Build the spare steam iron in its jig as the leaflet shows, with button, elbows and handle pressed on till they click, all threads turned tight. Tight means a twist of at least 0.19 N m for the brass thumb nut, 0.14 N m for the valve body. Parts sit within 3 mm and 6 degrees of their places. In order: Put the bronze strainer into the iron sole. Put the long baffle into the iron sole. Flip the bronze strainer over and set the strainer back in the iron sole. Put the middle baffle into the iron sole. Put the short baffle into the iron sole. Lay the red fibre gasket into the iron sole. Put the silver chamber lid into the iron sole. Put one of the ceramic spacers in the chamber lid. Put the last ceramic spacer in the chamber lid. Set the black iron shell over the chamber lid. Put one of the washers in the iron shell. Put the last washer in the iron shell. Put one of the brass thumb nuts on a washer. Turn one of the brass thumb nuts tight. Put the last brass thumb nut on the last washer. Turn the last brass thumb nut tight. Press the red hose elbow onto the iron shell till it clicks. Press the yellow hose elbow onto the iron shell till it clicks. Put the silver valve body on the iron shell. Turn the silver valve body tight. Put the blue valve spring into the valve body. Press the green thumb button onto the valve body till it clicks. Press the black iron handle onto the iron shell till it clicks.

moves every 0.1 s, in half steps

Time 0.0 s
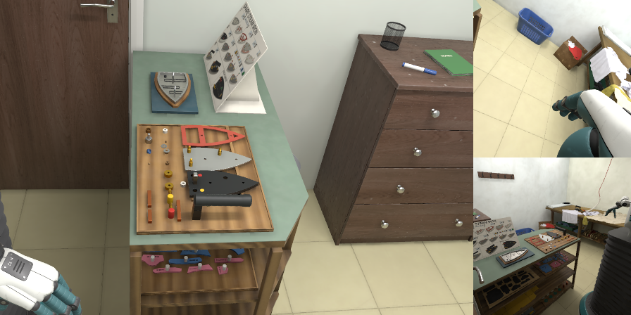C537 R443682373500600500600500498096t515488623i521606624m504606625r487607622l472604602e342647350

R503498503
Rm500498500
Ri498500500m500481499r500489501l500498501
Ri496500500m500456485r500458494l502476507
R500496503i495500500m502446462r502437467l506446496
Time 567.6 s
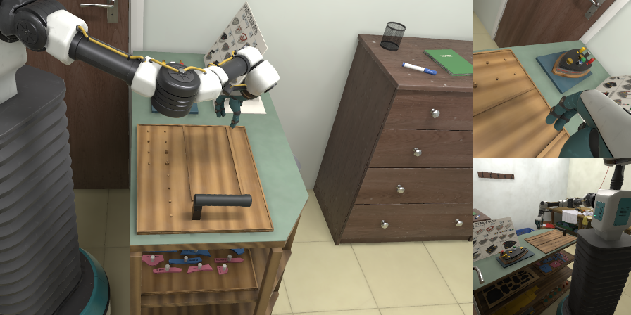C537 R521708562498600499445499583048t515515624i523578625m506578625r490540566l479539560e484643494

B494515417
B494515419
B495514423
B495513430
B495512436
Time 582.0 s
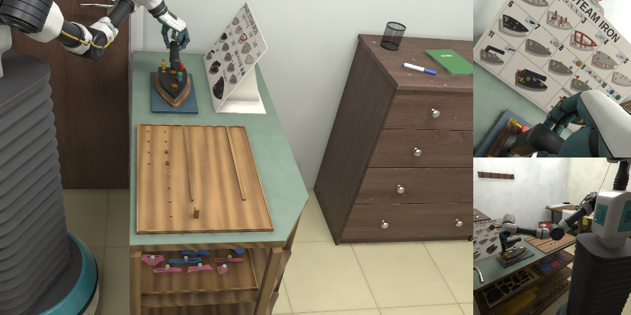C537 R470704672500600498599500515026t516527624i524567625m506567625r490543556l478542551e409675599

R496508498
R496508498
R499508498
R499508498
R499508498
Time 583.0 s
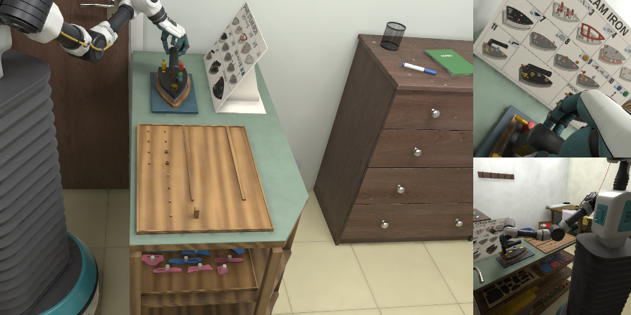C537 R470710672500600498599500515026t516527624i524567625m506567625r490543556l478542551e409676598

R497508497
R496508498
R497504500
R497500500
hold
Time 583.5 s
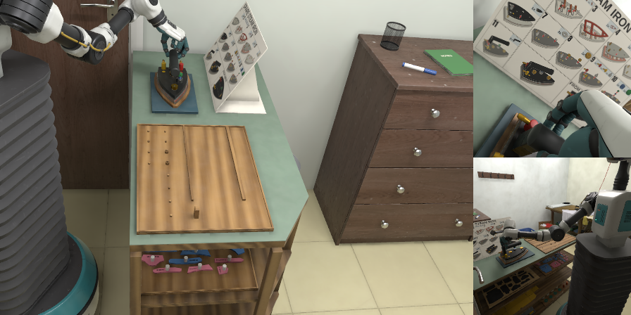C537 R470712672500600498599500515026t516527624i524567625m506567625r490543556l478542551e409677598

hold
Rt501517496i498491498m500492497
Rt499500500i500499500m500499500
Rt500498500i500502500m500502500
Rt500497500i500504500m500504500
Rt500497500i500504500m500504500
hold
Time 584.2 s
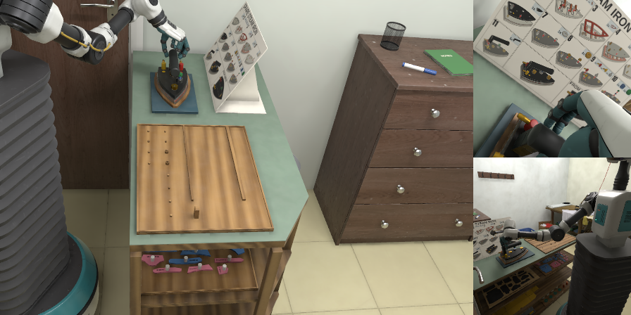C537 R470712672500600498599500515035t516522624i524572625m507572625r490543556l478542551e409677598

Rt500498500i500501500m500501500r500498502l500499502
Rr500499504l501498503
Rr500497504l501498505
Rt500501500r500499505l500500504
Rr500500504l500500502
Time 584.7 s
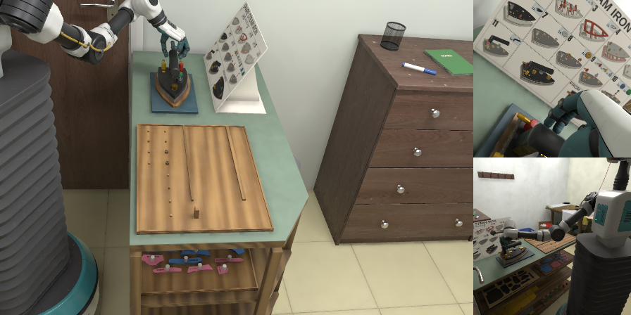C537 R470712672500600498599500515036t516521624i524572625m506572625r490540562l478540556e409677598

Rr500500504l500500502
Rt499500500r500500502
Rr500500502l500500502
Rr500500502
R497492500l501500501
R497488500503500500500
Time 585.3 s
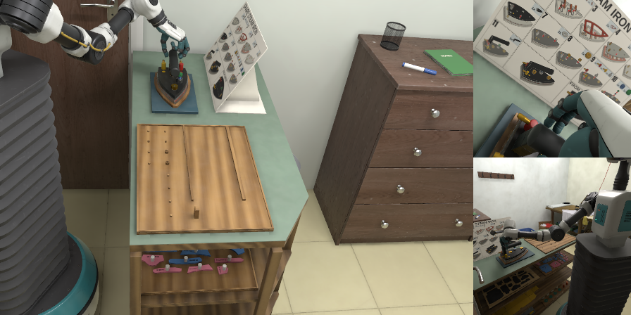C537 R470712672500600498599500515035t515522624i524572625m506572625r490540566l479540559e409677598

R497484503506500500500l501499501
R497482503
R498480504
hold
R497492500
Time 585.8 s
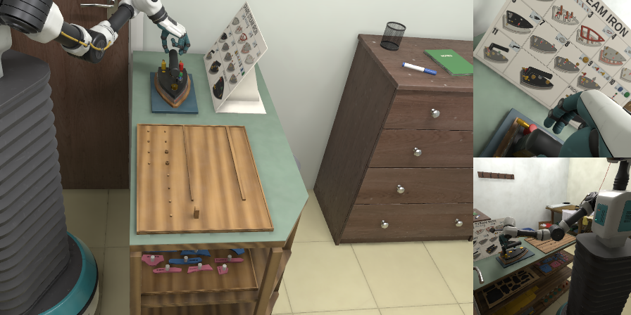C537 R470709673500600500599500515035t515522624i524572625m506572625r490540566l479539560e409676598

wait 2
Rt500505500i500495500m500495500
hold
Rt500505500i500495500m500495500
Rt500504500i500494500m500495500
Rt500504500i500495500m500495500
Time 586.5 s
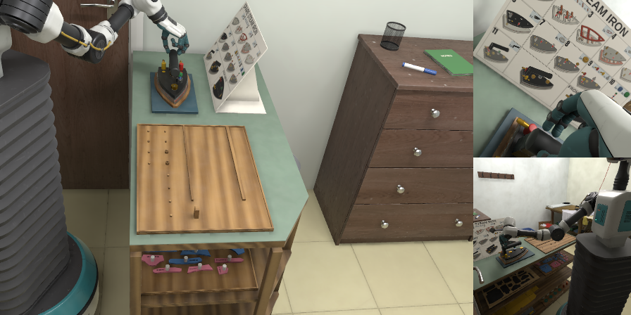C537 R470709673500600500599500515023t515528624i524565626m506566625r490540566l479539560e409676598

Rt500504500i500494500m500495500
Rt500499500i499499500m500495500
Rt501507498i499496499m500497499r500500499l500500499
Rr500500498l500501498
Rt501509498i500495499m499497498r500500497
Rm499496498l500500498
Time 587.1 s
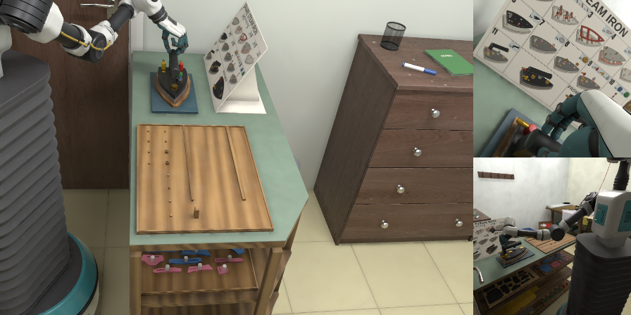C537 R470709673500600500599500515016t515531624i524561626m506562625r490540564l479540558e409676598

Rt500507499l500500499
hold
Rm500496499
R497502497
R496506498
R496510498500500503500
R495512497
R495516497
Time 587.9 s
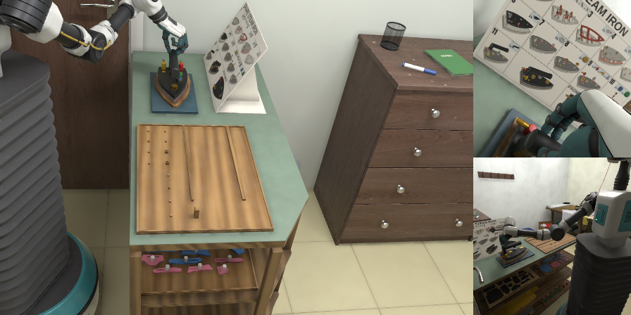C537 R470709673500600501599500514015t515531625i524560626m506562625r490540563l479540557e409676598

R493518495
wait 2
R490532495495498504500
R489544493493498504500
R488550492
R488552492494500505500
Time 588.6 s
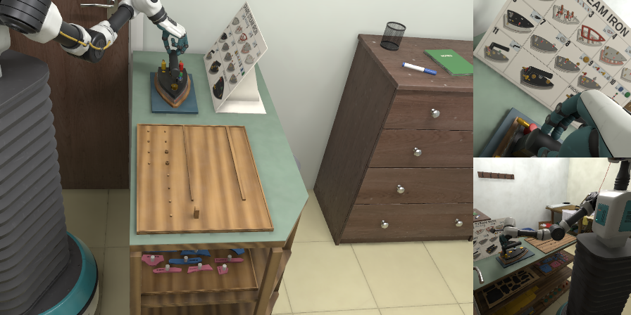C537 R470709673500600501599500515016t515531624i524561626m506563625r490540563l479540557e409676599

R487556490
R487560490
R487560490492500506500
hold
hold
